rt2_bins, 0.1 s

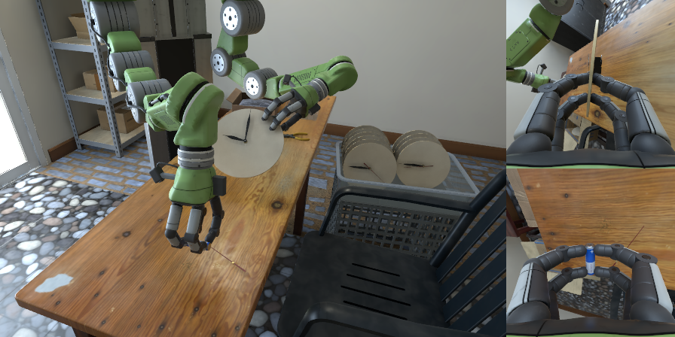R 729 -184 72, 24 -14 -96, -67 69 -26, 8, tips 18 -12 131, 18 12 131, -18 12 131, -18 -13 131. L 459 107 156, 6 -90 -42, -53 33 -78, 0, tips 18 7 142, 18 -6 142, -18 -8 145, -18 5 145. Camera 1157 -289 489, -77 39 -51, 44 90 2

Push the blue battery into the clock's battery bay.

0 123 126 132 131 124 130 255 128 128 128 128 128 128 128 128 128 128 128 128 132 124 132 127 152 141 255 128 128 128 128 128 128 128 128 128 128 128 128
